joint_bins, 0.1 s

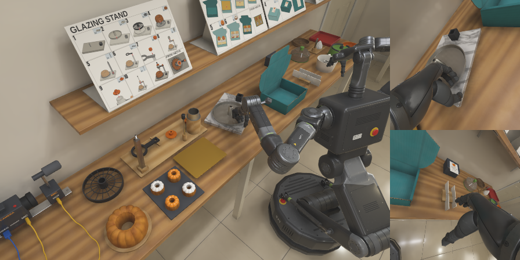R joints 15 139 40 131 114 -61 67, 400 -175 191, 0 0 -100, 100 0 0, 96, tips 15 -12 123, 21 106 124, 4 106 125, -13 107 122, -28 104 102. L joints 100 127 -69 131 104 -68 5, 295 458 50, -10 -6 -99, -100 3 9, 29, tips 15 -25 124, 24 -71 125, 2 -66 124, -10 -40 66, -21 -39 60. Torso joints 114. Base. Camera -597 1042 987, 68 -24 -69, -33 -94 0

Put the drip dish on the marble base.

128 128 128 128 128 128 128 255 128 128 128 128 128 128 128 128 128 128 128 128 128 128 128 127 124 129 125 127 128 129 19 128 128 128 128 129 127 128 128 128 128 128 128 128 128 128 128 128 128 128
